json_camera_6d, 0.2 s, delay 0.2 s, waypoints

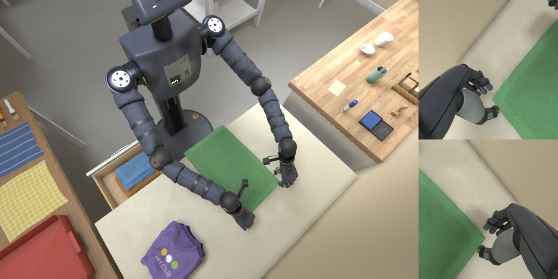R 150 343 914, -9 34 94, 82 56 -13, 32, tips 15 23 124, 21 70 126, 4 70 126, -13 71 122, -28 72 109. L 339 189 978, -5 31 95, -39 -88 27, 32, tips 15 -23 125, 21 -71 125, 4 -71 125, -12 -71 121, -28 -73 109. Base. Camera 1839, 2 -38 -92
{"right": {"position": [0.150, 0.343, 0.914], "rotation": [0.571, -0.753, 0.327, 0.816, 0.564, -0.126], "gripper": 0.032, "thumb": [0.015, 0.023, 0.124], "index": [0.021, 0.070, 0.126], "middle": [0.004, 0.070, 0.126], "ring": [-0.013, 0.071, 0.122], "little": [-0.028, 0.072, 0.109]}, "left": {"position": [0.339, 0.189, 0.978], "rotation": [-0.921, 0.352, -0.166, -0.385, -0.883, 0.269], "gripper": 0.032, "thumb": [0.015, -0.023, 0.125], "index": [0.021, -0.071, 0.125], "middle": [0.004, -0.071, 0.125], "ring": [-0.012, -0.071, 0.121], "little": [-0.028, -0.073, 0.109]}, "base": [0.000, 0.000, 0.000]}

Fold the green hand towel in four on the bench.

{"right": {"position": [0.152, 0.346, 0.917], "rotation": [0.566, -0.757, 0.326, 0.819, 0.559, -0.126], "gripper": 0.032, "thumb": [0.015, 0.023, 0.124], "index": [0.021, 0.070, 0.125], "middle": [0.004, 0.070, 0.126], "ring": [-0.013, 0.071, 0.122], "little": [-0.028, 0.073, 0.109]}, "left": {"position": [0.341, 0.192, 0.981], "rotation": [-0.919, 0.358, -0.165, -0.391, -0.879, 0.274], "gripper": 0.032, "thumb": [0.015, -0.023, 0.124], "index": [0.021, -0.071, 0.125], "middle": [0.004, -0.070, 0.125], "ring": [-0.012, -0.070, 0.121], "little": [-0.027, -0.073, 0.109]}, "base": [0.001, 0.000, 0.000]}
